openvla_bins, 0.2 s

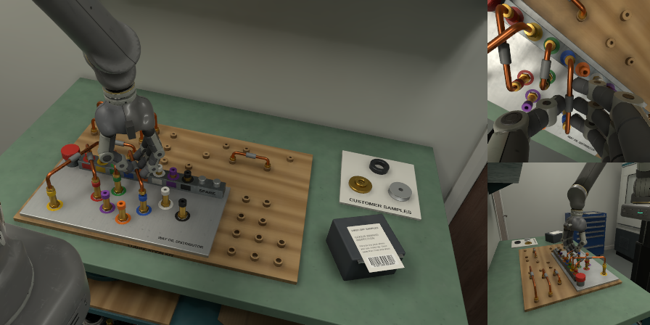R -239 1 952, -3 72 69, 92 -25 30, 8, tips 0 -16 176, 30 13 178, 0 16 178, -30 13 178. Base. Camera 758, 9 -75 -65

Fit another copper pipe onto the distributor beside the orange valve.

127 130 130 128 128 128 0 128 128 128 128 128 128 128 128 128 128 128 128 128 128 128
